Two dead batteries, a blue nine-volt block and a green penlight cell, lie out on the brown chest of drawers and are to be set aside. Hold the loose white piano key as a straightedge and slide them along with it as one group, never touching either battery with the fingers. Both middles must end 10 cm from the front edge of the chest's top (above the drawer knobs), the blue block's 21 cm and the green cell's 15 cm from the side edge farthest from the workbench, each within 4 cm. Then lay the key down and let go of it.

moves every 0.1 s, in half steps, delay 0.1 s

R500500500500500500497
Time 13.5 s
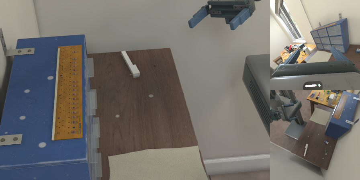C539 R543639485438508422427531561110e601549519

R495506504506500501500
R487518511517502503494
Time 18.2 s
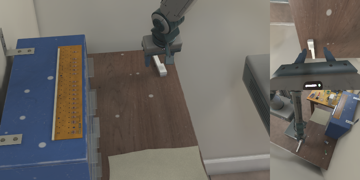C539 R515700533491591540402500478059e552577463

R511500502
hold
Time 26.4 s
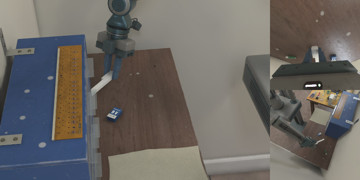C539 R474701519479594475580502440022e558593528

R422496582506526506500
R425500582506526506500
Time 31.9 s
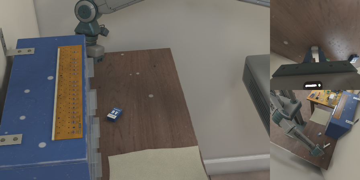C539 R454709519482594471587501450022e545622520

R516502493
R518502492
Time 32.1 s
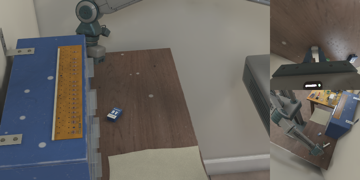C539 R455709519483594471586500450022e545620520

R519502490
R519502490
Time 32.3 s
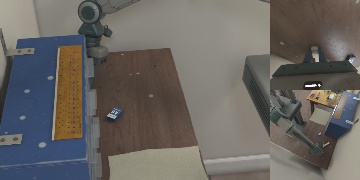C539 R457709518483594471587500450022e546618521

R519502490
R520502489
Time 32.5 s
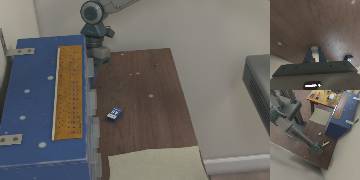C539 R459709517483594471587500450022e547615522

R519504488
R518504489
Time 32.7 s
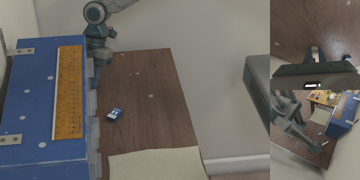C539 R460709516483594471587500450022e548612523

R519504490
R520504489
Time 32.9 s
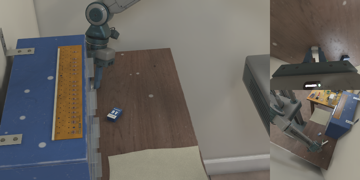C539 R462709515483594471587500450022e549610524

R520504489
R520504489
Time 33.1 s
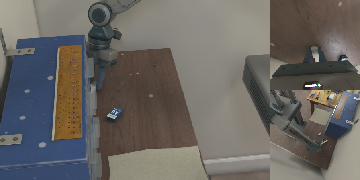C539 R464709514483594471587500450022e549608524

R520504489
R520504489
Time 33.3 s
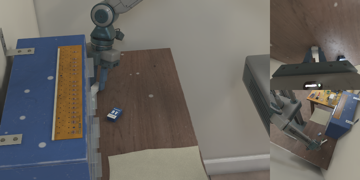C539 R466709513483594471587500450022e550606525

R520504489
R520504489
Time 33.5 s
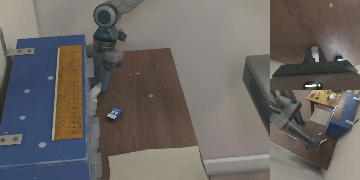C539 R468709511483594471587500450022e551604525

R519504490
R517504491
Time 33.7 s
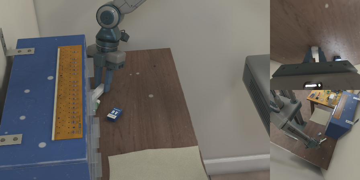C539 R469709511483594471587501450022e552602526

R514504492
R511504493
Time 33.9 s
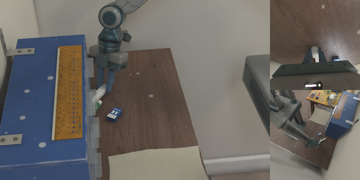C539 R471709510483594471587501450022e553601526

R510504494
R507504495
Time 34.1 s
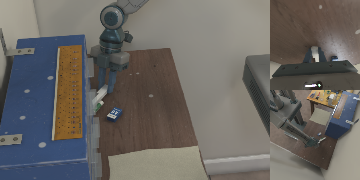C539 R472709509483594471587501450022e553600526

hold
hold
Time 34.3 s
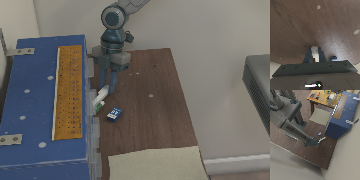C539 R473709509483594471587500450022e553599526

R501504498
hold
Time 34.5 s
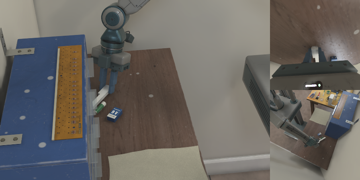C539 R473709509483594471587500450022e553599526

hold
hold
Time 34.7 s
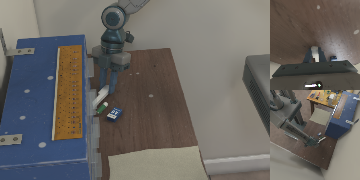C539 R473709509483594471587501450022e553599526

hold
hold
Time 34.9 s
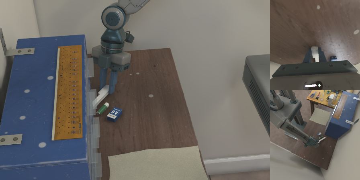C539 R473709509483594471587500450022e553599526

hold
hold
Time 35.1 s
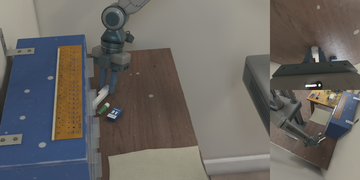C539 R473709509483594471587500450022e553599526

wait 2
R501506498e504512514
R497500501e503516518
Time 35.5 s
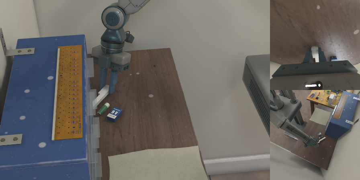C539 R473709509483594471587500450022e553599526

R493488505e506506513
R491470508500504500500e507488504
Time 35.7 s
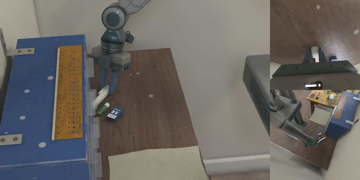C539 R473709509483594471587500450022e554600528

R506446506500512500500
R532444505500526500500
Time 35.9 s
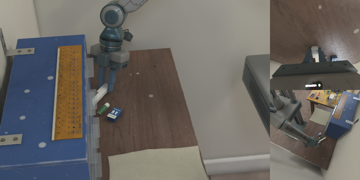C539 R472706509483594471586500449022e555600528

R561464505500546500500
R578488501500562500500
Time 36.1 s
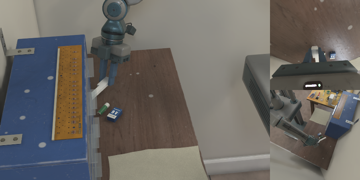C539 R475700510481594473582500443022e558593528

R575498490500568500500
R561498475502570501500
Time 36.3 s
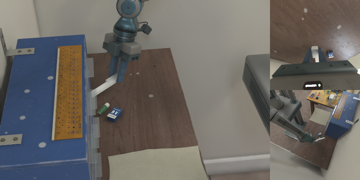C539 R483699510475594477568500426022e562583527

R546498457502570501500
R530498444500570500500
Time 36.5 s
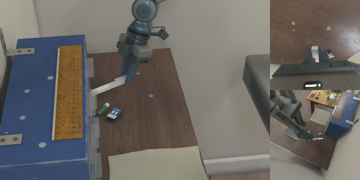C539 R489699508470594484548500412022e564575520

R518498429500570500500
R503498419502568501500
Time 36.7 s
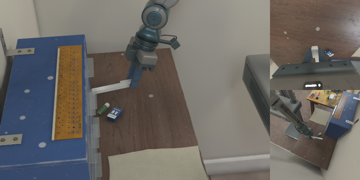C539 R493699502468594491524499403022e562570508

R489496406502566501500
R479496400502562501500
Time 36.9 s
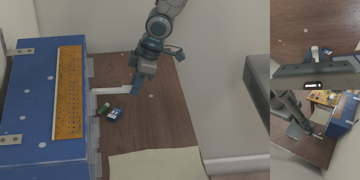C539 R494699497467594497506499400022e559567492

R472498396500558500500e496524322
R468504399500550500500e501540341
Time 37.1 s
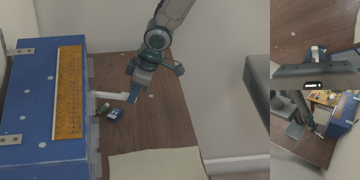C539 R492699485467594507478500403022e558568473

R470522416502540501500e497552373
R478540439502528501500e490556413
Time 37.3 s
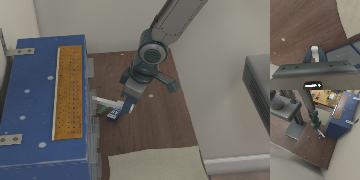C539 R489699474470594513460500408022e558571457

R489548471500514500500e482548459
R498542492e484532488
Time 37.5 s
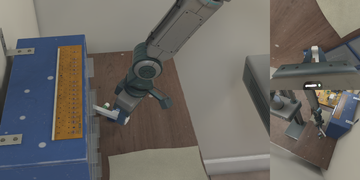C539 R487702469471594516452500412022e557577447

R500524500e490514501
R501508498500500500500e496504502
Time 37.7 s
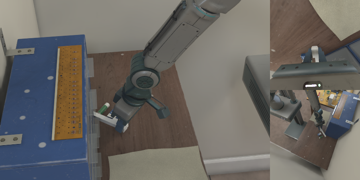C539 R486708466472594517449500414022e555581445

hold
hold
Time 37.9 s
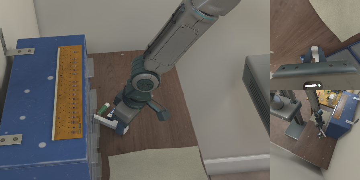C539 R486709466472594517449500414022e555581445

hold
R506500506
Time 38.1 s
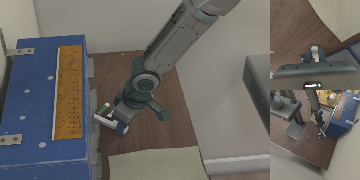C539 R486709466472594517448500414022e555581445

R512502511
R514502515
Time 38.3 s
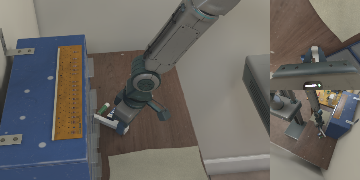C539 R487709467472594517448500414022e555581445

R513500514
R513500514500502500500
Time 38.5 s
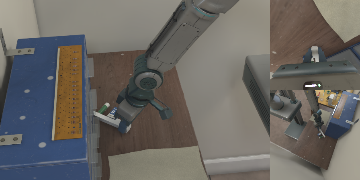C539 R488709468472594517448500414022e555581447

R513500517
R513500521
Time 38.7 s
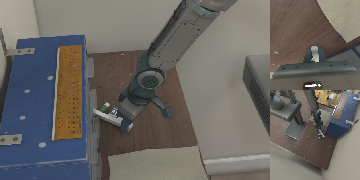C539 R490709470472594517448500415022e555580447

R516500525
R520502530
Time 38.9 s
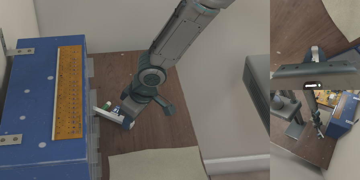C539 R491709472472594517448500415022e555579449

R522500534
R525500537
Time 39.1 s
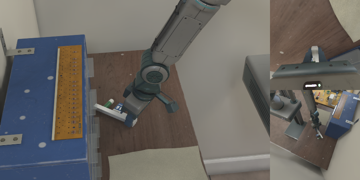C539 R492709474472594517448500415022e554578451

R525500537
R523500536500504500500
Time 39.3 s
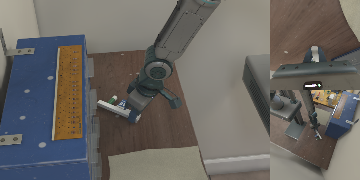C539 R496709479472594517448500415022e554577454

R520500537500506500500
R519500534500506500500
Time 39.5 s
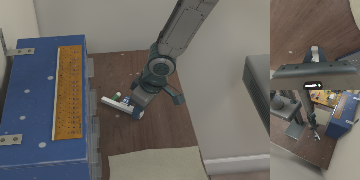C539 R498709483472594518446500416022e554576457

R521500535500508500500
R520500533500510500500
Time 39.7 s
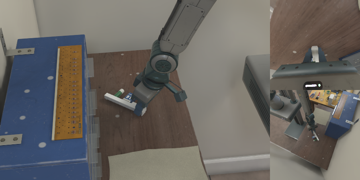C539 R500709486472594518445500417022e554575460

R519500532500512500500
R520500530501512498500
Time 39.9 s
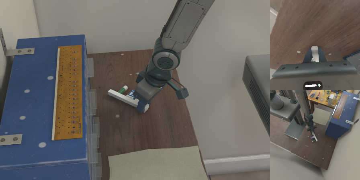C539 R502709490473594519442500419022e554574462

R518498529500514500500
R518498529500514500500
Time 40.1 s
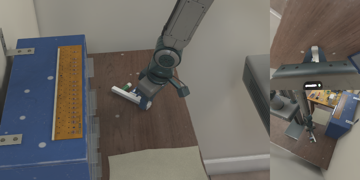C539 R503709493474594521438500421022e554574463

R516500528500516500500
R517500526500518500500
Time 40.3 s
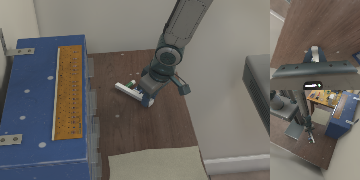C539 R505709495475594522435500424022e554574464

R517500523500520500500
R516498525502520501500
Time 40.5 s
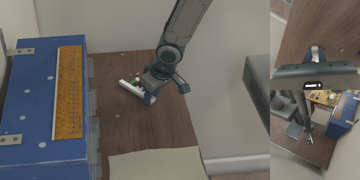C539 R506709498476594523430500428022e554574464

R515500522500522500500
R514500520500520500500
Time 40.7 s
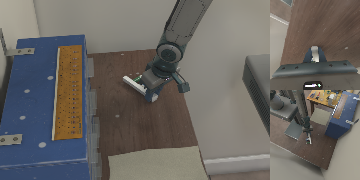C539 R508709501478594525425500433022e554574463

R512500516500518500500
R509500512500514500500
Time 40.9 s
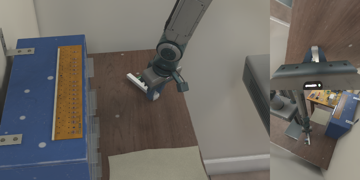C539 R510709503480594527420500440022e554574463

R507500508500510500500
hold
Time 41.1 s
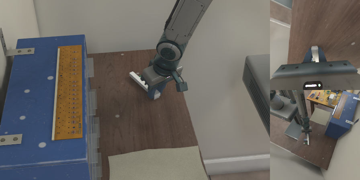C539 R510709504481594528417500444022e554575462

hold
hold
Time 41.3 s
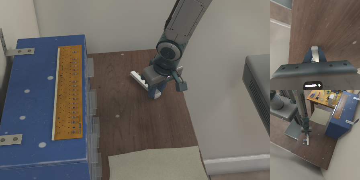C539 R511709505482594528416500445022e554575462

hold
hold
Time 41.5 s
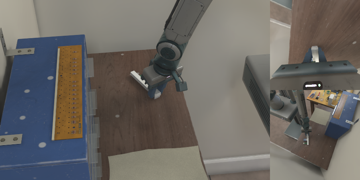C539 R511709505482594528416500445022e554575462

R489498491
R477498484
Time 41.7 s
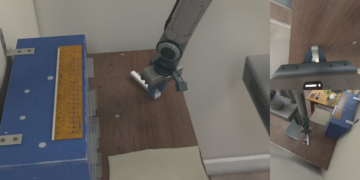C539 R511709504482594528416500445022e554575462

R473500482502500501500
R480504486
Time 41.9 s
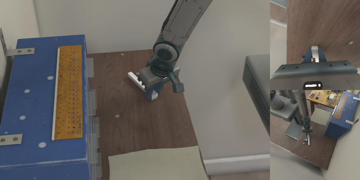C539 R508709502482594528416500445022e553576460

R488504493
hold
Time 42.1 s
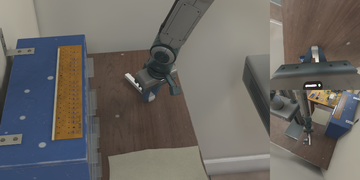C539 R506709501481594529416500445022e553577458

hold
hold
R500500500500500500521
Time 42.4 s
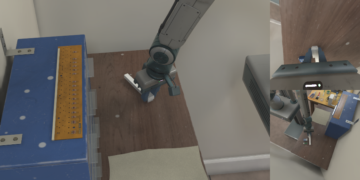C539 R506709501481594529416500445022e553578457

hold
hold
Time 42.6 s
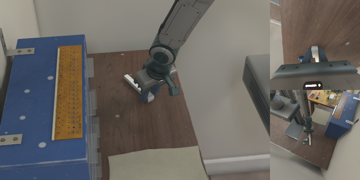C539 R506709501481594528416500445041e553578457

hold
R502492501
R502478501
